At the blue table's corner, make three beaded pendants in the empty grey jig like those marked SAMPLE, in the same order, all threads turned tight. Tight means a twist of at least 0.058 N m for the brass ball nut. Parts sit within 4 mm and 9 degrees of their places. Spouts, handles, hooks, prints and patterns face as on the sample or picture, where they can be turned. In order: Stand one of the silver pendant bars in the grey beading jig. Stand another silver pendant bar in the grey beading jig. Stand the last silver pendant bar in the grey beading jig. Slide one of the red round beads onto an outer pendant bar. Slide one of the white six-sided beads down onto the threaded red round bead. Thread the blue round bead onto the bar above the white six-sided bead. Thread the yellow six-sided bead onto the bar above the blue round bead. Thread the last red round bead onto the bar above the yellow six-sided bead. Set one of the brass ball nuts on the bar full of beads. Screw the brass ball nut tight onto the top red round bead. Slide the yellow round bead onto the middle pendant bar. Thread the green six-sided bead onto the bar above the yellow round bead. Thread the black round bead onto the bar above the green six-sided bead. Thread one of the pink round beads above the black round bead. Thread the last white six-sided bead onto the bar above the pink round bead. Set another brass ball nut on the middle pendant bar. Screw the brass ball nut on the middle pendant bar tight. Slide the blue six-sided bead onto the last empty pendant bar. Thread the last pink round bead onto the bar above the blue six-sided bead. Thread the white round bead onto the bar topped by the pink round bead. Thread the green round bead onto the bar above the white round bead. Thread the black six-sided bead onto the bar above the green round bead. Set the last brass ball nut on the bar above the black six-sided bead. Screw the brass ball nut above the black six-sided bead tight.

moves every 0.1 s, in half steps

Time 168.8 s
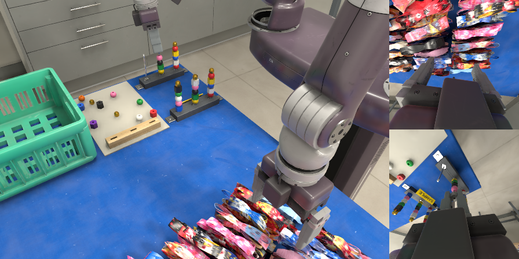C543 R471615463514599496485506599017e502501453 L536618319500600500444500583094e562497335

R502504500502500506500
R504502500
R504500500500500502500
hold
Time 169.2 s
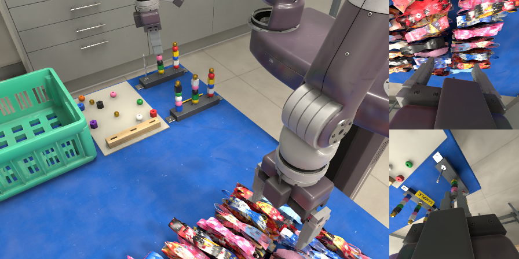C543 R471616463511599497484504599017e502501453 L536618319500600500444500583094e562497335

hold
R504502500503500508500
R506508500503500514500
R506510498503500516500
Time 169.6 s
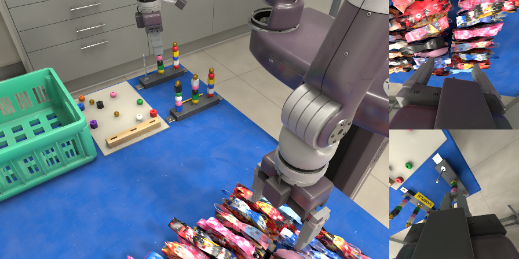C543 R471617463506600498484503599017e503501453 L536618319500600500444500583094e562497335

R504508498503500516500
R504504498
R502500500500500502510
R504498500500500500509
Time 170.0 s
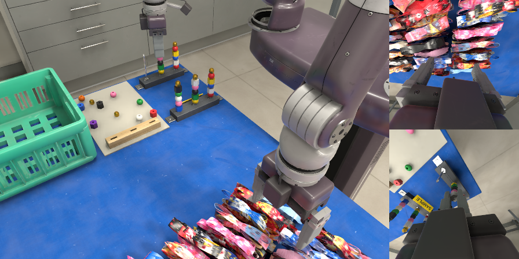C543 R472618463500600500484500599028e505500453 L536618319500600500444500583094e562497335

hold
hold
R502498500
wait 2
R502482500500498500496
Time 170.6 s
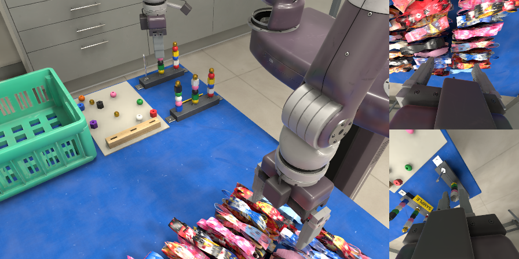C543 R472618463500600500484500599026e505500453 L536618319500600500444500583094e562497335

R502464500500496500500
R500456494500490500500
R495460484500486500500
R479478457500486500500
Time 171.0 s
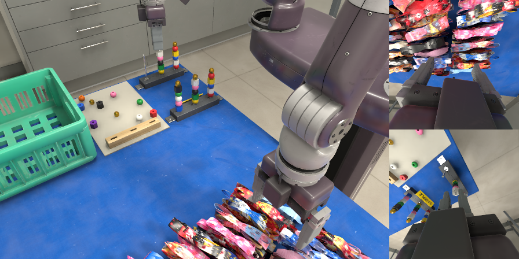C543 R471610461499600500477500597022e509495450 L536618319500600500444500583094e562498335

R463500432500486500500
R454514421500486500500
R452520415500484500500
R452526413498484502500
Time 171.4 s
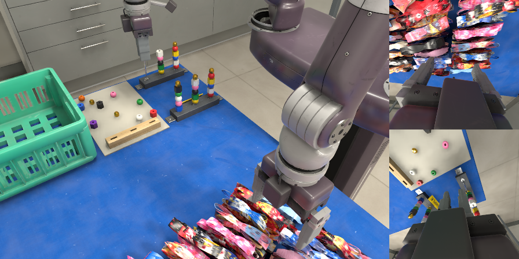C543 R461612444500600501466499594022e503499442 L536618319500600500444500583094e562497335

R454530415498486502500
R454534417498486502500
R454538419498484502500
R456546423498484502500
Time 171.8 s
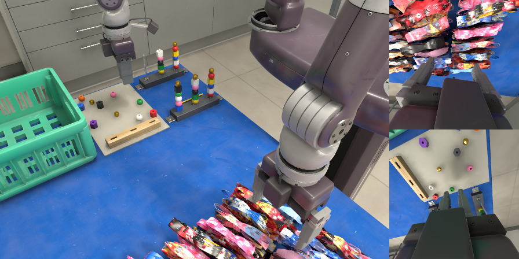C543 R451620426500600501456499590022e493508431 L536618319500600500444500583094e562497335

R461550431498486502500
R474546450498486500500
R488538473498486500500
R495526490498490502500
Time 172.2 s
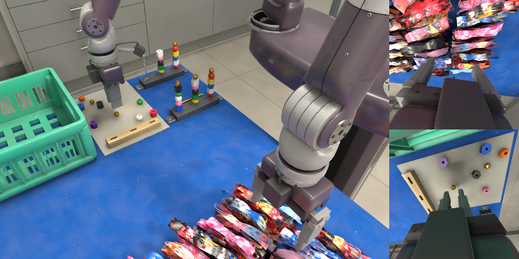C543 R444630415500600500446500584022e487518424 L536618319500600500444500583094e562497335

R500514498500494502500
R502506500500498502500
hold
hold
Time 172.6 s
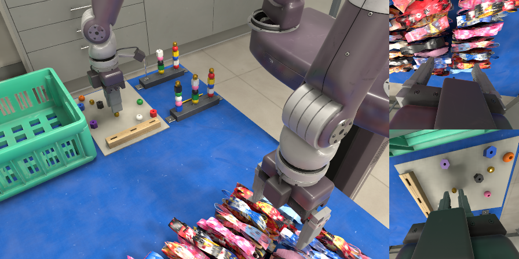C543 R444632414499600500444499583022e486520424 L536618319500600500444500583094e562497335

hold
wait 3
R502510500
R502520502
R502524502
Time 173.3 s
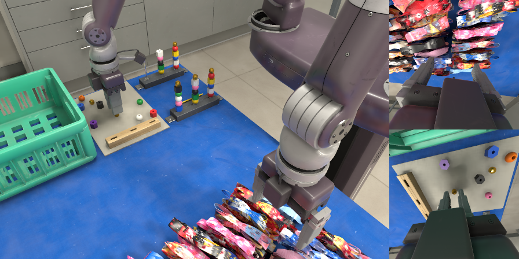C543 R444635414499600500444499583022e485522424 L536618319500600500444500583094e562497335

R502524500
R502518500
R502510500
hold
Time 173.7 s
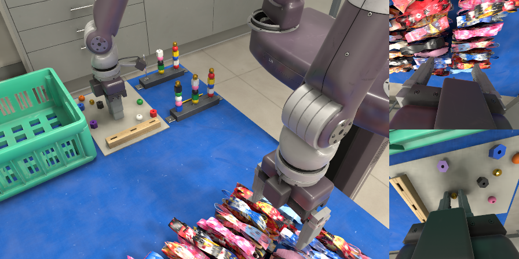C543 R444639414499600500444500583022e484525424 L536618319500600500444500583094e562497335

hold
R502498502500500500478
hold
R502498500
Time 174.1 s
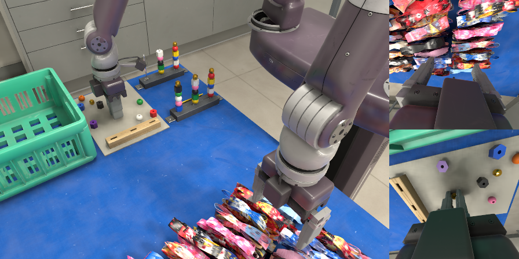C543 R444639414499600500444500583013e484525424 L536618319500600500444500583094e562497335

hold
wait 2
R507486510500496500500
R516472521500490500500
R527456542500484500500
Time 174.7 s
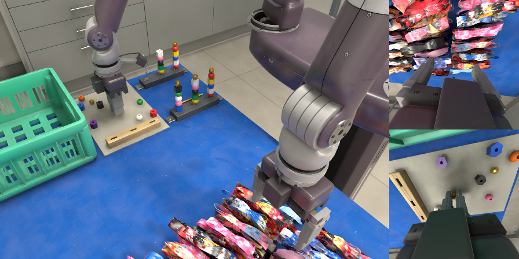C543 R445636417499600500441500581013e485522425 L536618319500600500444500583094e562497335

R536446560500480500500
R543444571500478500500
R545446575500476498500
R548448577502474498500
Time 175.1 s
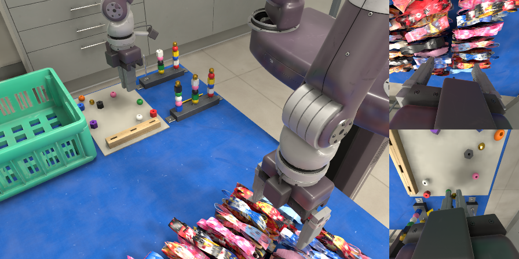C543 R454625431499600499428500570013e493509435 L536618319500600500444500583094e562497335

R548450577502476498500
R548450579502476500500
R548454579502476500500
R548458579502476498500
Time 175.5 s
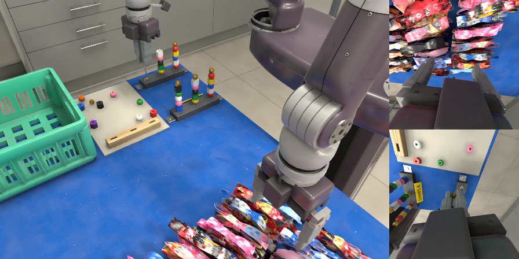C543 R464614449498600499417499555013e503499445 L536618319500600500444500583094e562497335

R545462575502476498500
R538476559502476500500
R527492542502476500500
R514502523500484498500
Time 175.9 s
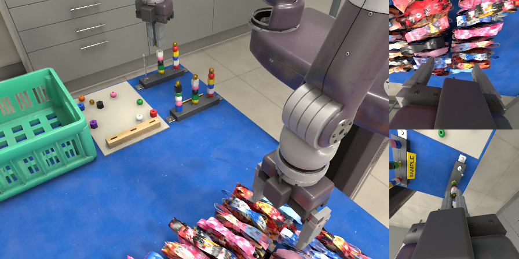C543 R472609462498600500408499539013e510495451 L536618319500600500444500583094e562498335

R507506508500492498500
R502504502
R502500500
hold
hold
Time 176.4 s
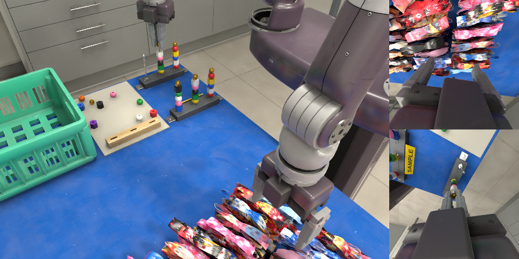C543 R472611463499600500407500536013e509496452 L536618319500600500444500583094e562497335

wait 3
R502500500
R502506500
R504510500
R504508500
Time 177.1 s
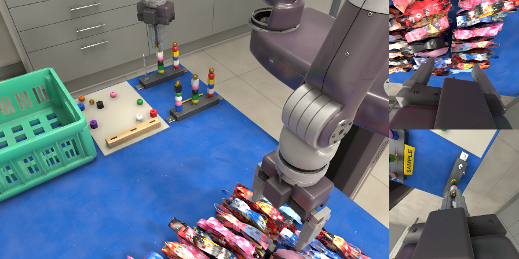C543 R472612463500600500407500536013e509496452 L536618319500600500444500583094e562497335

R502508500
R502506500
R502504500
R502502500
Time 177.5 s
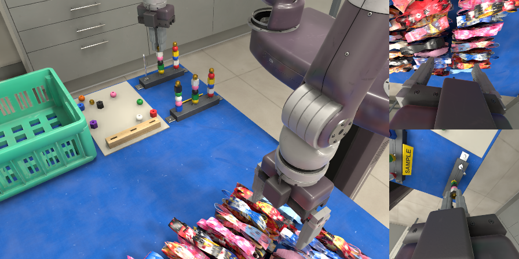C543 R472614463500600500407500536013e508497452 L536618319500600500444500583094e562497335

R502498500
hold
R502498500
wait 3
R502498500500512502507
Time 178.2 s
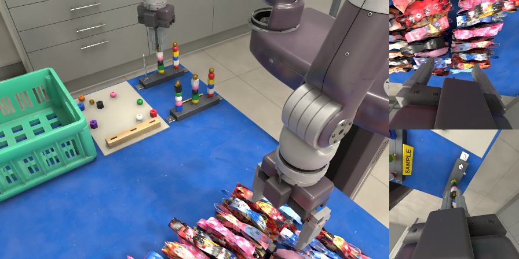C543 R472614463500600500407500536013e508497452 L536618319500600500444500583094e562497335

R502498500500532502500
R502498500500564500500
R502498500500594500500
R502498500500606500500
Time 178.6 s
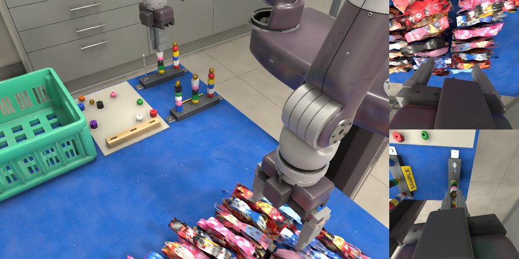C543 R472614463499600500433499574013e508497452 L536618319500600500444500583094e562497335

R502498500500606500500
R502498500500608500500
R502498500498610500500
R502498500498608500500
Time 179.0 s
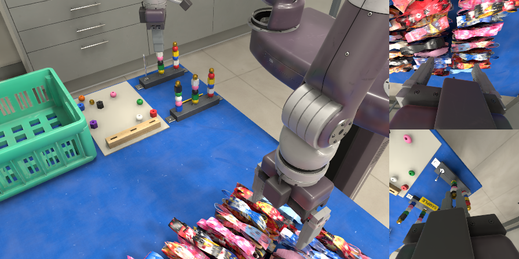C543 R472614463499600500510500600013e508497452 L536618319500600500444500583094e562497335

R502498500500608500500
R504498498500608500500
R504498498500608500500
R502498500498608500500
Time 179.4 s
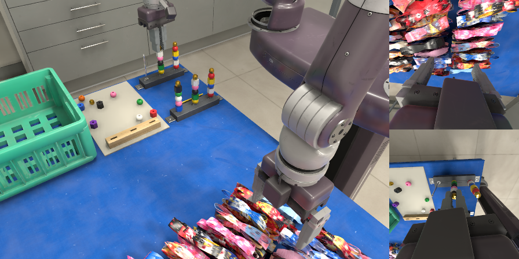C543 R472614463499600500580500560013e508497452 L536618319500600500444500583094e562497335

R502498500498610500500
R502498500500608500500
R502498500500608500500
R502498500500608502500
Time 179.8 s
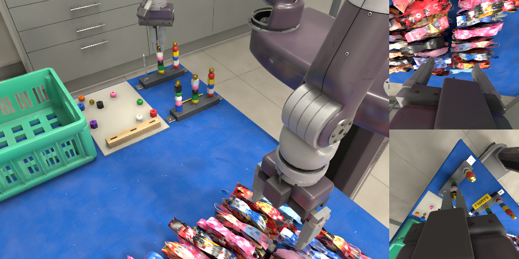C543 R472614463499600500598500481013e507497452 L536618319500600500444500583094e562497335

R502498500500608502500
R502498500500608500500
R502498500500610500500
R502498500500610500500
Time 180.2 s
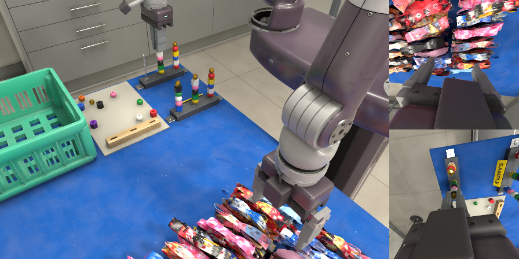C543 R472614463499600500552500415013e507497452 L536618319500600500444500583094e562497335

R502498500500600500500
R502498500500562500500
hold
R502498498500504502500
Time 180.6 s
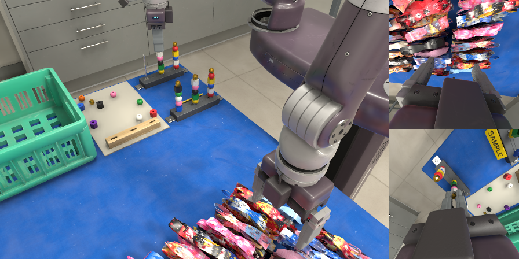C543 R472614463499600500506500400013e507497452 L536618319500600500444500583094e562497335

hold
R502498500
R502498500498500500510
R502498500498500500507
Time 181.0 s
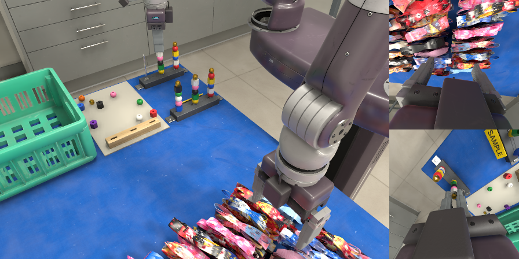C543 R472614463499600500505500400023e507497452 L536618319500600500444500583094e562497335

R502498500500492500500
R502498500500454500500
R504498500500412500500
R504498500500394500500
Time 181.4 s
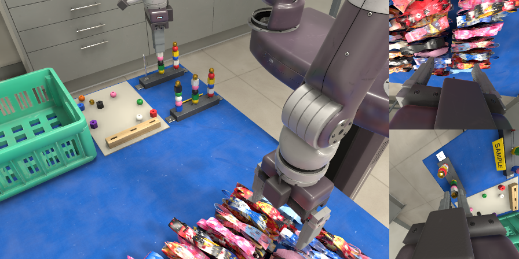C543 R472614463499600500539500408020e507497452 L536618319500600500444500583094e562497335

R502498500500392500500
R502498500500392502500
R504498500500392502500
R504498500500390500500
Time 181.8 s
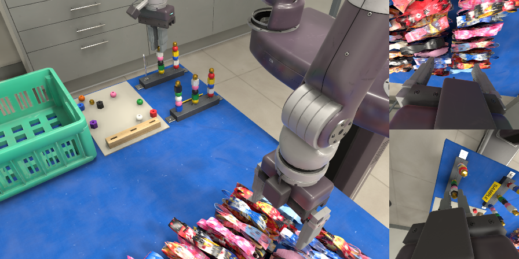C543 R472614463499600500594501467020e508497452 L536618319500600500444500583094e562497335

R502498500500390500500
R502498500500392500500
R502498502500392500500
R502498500500392502500
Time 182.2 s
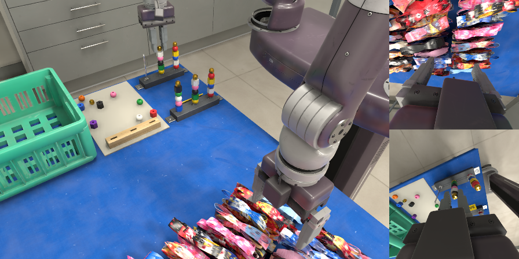C543 R472614463499600500588501548020e507497452 L536618319500600500444500583094e562497335

R502498500500392502500
R504498500502390500500
R504498500502392500500
R502498500500392500500
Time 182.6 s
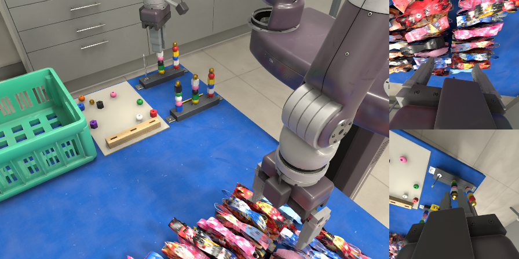C543 R472614463499600500523500597020e508497452 L536618319500600500444500583094e562497335

R502498500500392500500
R502498500500392500500
R502498500500390500500
R502498500500392500500
